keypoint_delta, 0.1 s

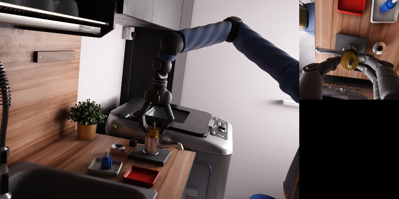R 59 364 1258, -1 100 0, -99 -1 16, 44, tips 0 -34 177, 15 32 179, -15 33 179. Camera 490, 2 19 98, 99 -11 0

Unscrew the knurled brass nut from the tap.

R500501501484499502518500496t500525490i500481493m500480493
